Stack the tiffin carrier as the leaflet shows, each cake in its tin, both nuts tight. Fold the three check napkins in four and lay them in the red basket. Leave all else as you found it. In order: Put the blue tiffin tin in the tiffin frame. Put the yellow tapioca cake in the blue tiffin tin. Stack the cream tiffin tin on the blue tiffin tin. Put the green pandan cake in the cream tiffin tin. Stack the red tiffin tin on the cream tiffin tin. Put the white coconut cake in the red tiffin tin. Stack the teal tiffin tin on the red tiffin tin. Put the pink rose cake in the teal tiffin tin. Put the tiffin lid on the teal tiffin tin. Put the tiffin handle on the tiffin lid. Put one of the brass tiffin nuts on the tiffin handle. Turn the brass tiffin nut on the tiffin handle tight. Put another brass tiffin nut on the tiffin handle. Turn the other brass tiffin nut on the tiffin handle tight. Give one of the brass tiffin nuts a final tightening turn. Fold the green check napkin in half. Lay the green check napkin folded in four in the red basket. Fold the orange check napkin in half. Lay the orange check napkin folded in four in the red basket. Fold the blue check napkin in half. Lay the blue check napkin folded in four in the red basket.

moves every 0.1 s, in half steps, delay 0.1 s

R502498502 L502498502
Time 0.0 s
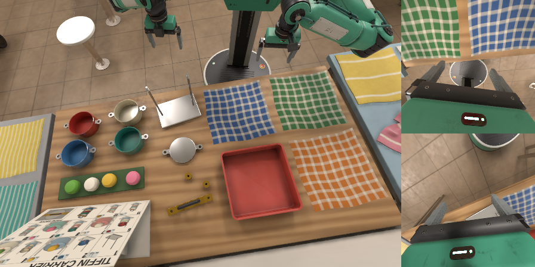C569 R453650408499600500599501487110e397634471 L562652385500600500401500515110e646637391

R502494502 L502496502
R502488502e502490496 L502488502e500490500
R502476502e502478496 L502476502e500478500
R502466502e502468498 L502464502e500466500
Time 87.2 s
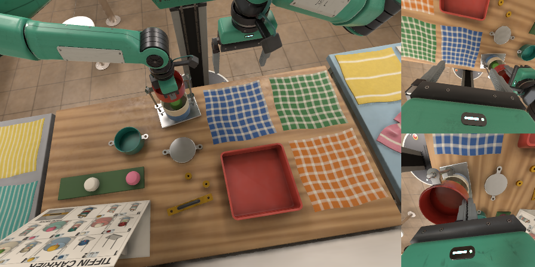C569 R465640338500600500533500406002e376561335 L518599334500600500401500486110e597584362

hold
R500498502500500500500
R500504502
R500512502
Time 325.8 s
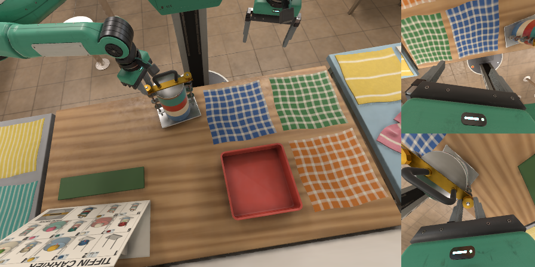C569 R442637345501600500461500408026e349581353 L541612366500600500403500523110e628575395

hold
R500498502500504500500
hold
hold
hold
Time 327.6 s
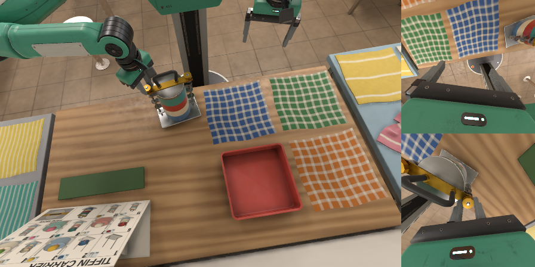C569 R442637345501600500450500413026e349582353 L541612366500600500403500523110e628575395

hold
R500498502500504500500
R500498502500508500500
R500498502500510500500
R498498502500508500500
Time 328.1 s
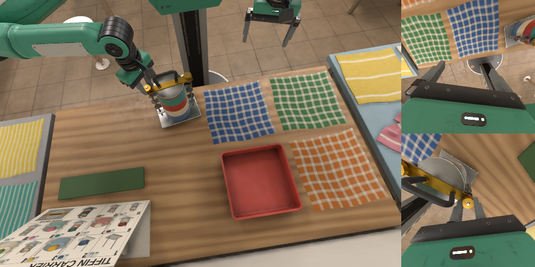C569 R442637345501600499447500415026e349582353 L541612366500600500403500523110e628575395

R498498502500506500500
hold
hold
R500498502500506500500
hold
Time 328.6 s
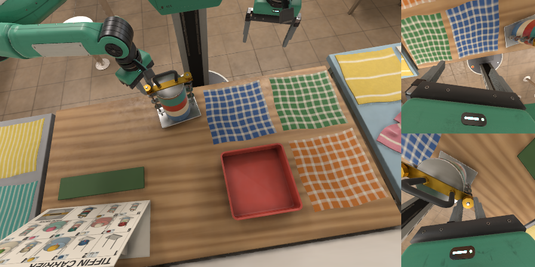C569 R442637345501600499446500416026e349582353 L541612366500600500403500523110e628575395

R500498502500508500500
R500498502500508500500
R498498502500508500500
hold
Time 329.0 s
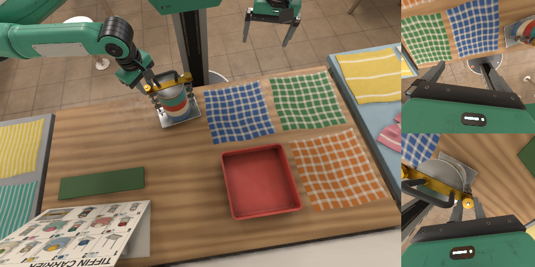C569 R442637345501600499444500417026e349582353 L541612366500600500403500523110e628575395

hold
R498498502500504500514
R500498502500504500512
hold
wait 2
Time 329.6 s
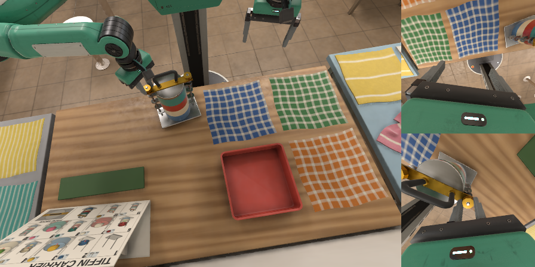C569 R442637345501600499443500418036e349582353 L541612366500600500403500523110e628575395

hold
hold
hold
R498488502
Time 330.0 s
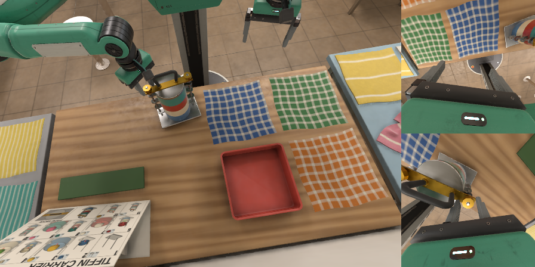C569 R442637345501600499442500418038e349582353 L541612366500600500403500523110e628575395

R498472502
R500448502
R502432502500498500500e502464494
R504426502500490500500e506460492
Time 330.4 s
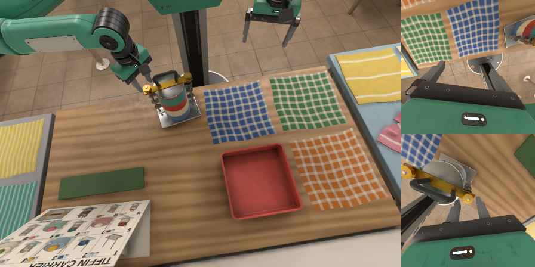C569 R442627345501600499442500418038e349578353 L541612366500600500403500523110e628575395

R508432504500478500500
R516450508500468500500
R522470510500464500500
R524486510500462500500
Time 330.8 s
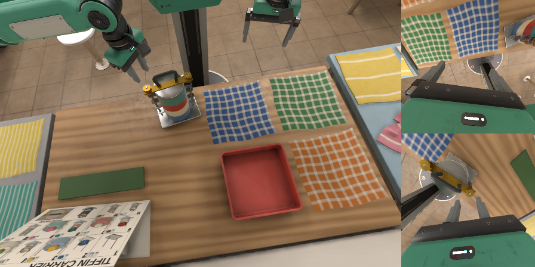C569 R445617346501600499460500408038e352572350 L541612367500600500403500523110e628575395

R524494510500462500500
R524496510500462500500
R524498512500462500500
R522498512500462500500
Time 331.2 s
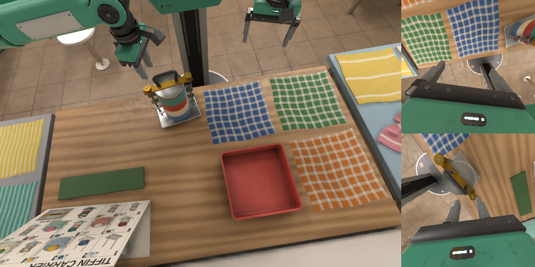C569 R450616348501600500486500401038e358573345 L541612366500600500403500523110e628575395

R522498510500460500500
R524498510500460500500e526496482 Le502502500
R524500510500462500500
R524498512500462500500
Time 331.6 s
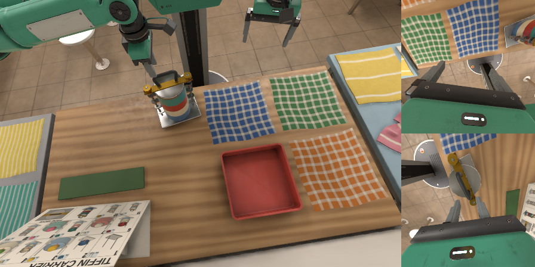C569 R455616349500600500515500401038e363572342 L541612367500600500403500523110e628575395

R522498512500462500500
R522500512500462500500
R522500510500462500500
R524498510500462500500
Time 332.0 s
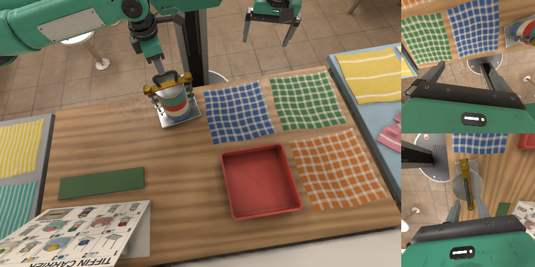C569 R460616351500600500541500409038e369573338 L541612366500600500403500523110e628575395

R522498510500462498500
R522498510500462498500
R522498510500462500500
R524498510500462500500
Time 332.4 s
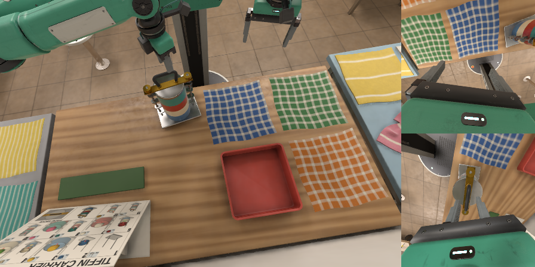C569 R464616353500600501565500424038e375574335 L541612366500600500403500523110e628575395

R526500512500462500500
R530500514500462500500e536494484
R536502516500464500500e544494483
R544516517498472498500e548510481
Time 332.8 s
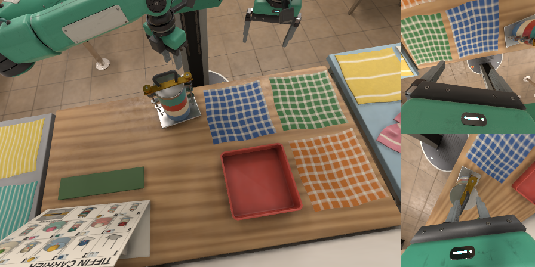C569 R471616355500600501583501444038e382573332 L541612366500600500403500523110e628575395

R546536519500482498500
R532552514500492500500
R512554506
R498548504
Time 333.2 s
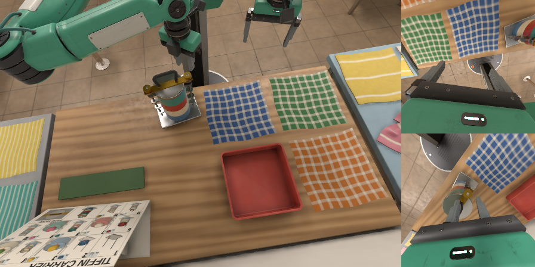C569 R478626357499600501587501451038e390579329 L542612366500600500403500523110e628575395

R496530504
R498512502
hold
hold
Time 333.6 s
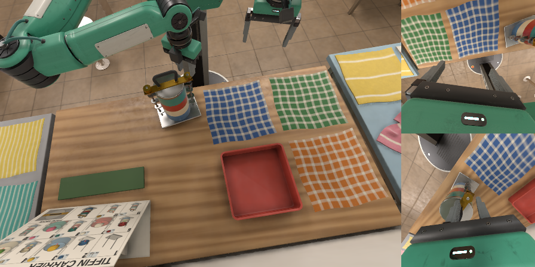C569 R478630357500600500587500451038e390581330 L541612367500600500403500523110e628575395

hold
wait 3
R496498502
hold
hold
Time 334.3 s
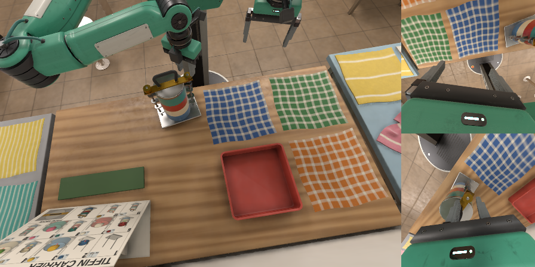C569 R477630357500600500587500451038e390581330 L541612367500600500403500523110e628575395

hold
R498504502
R498508502
R498516504
R498522504500500500497
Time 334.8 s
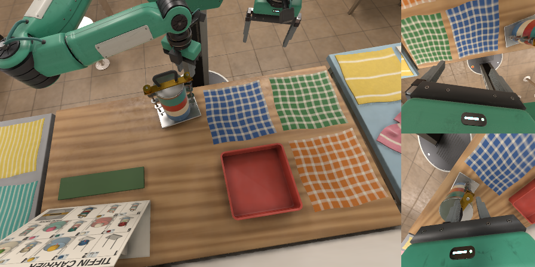C569 R477632357500600500587500451038e390583330 L541612367500600500403500523110e628575395

R498524504
R498520502
R498514502
R498510502
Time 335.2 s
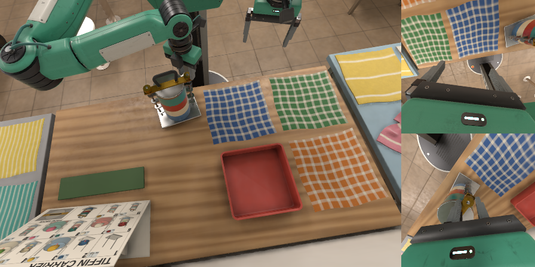C569 R477636357500600501587501451035e389585330 L541612366500600500403500523110e628575395

hold
hold
hold
R498498502498500500465
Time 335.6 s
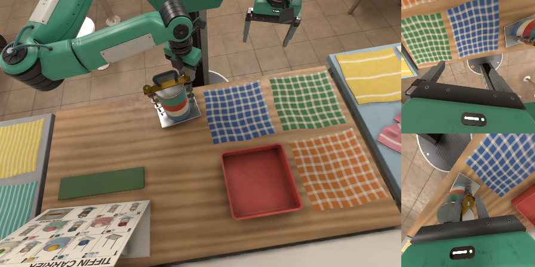C569 R477637357500600501587501451035e389586330 L541612367500600500403500523110e628575395

hold
hold
hold
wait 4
R498498502500514500500
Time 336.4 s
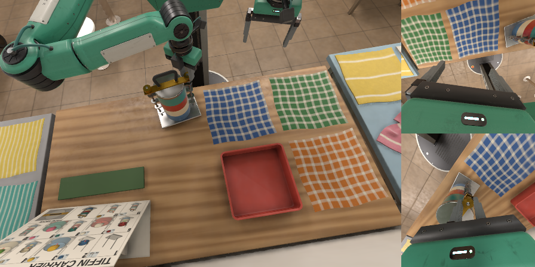C569 R478637357500600500587500451026e390586330 L542612366500600500403500523110e628575395

R498498502500530500500
R498498502500538500500
R498498502500540500500
R498498502500540500500
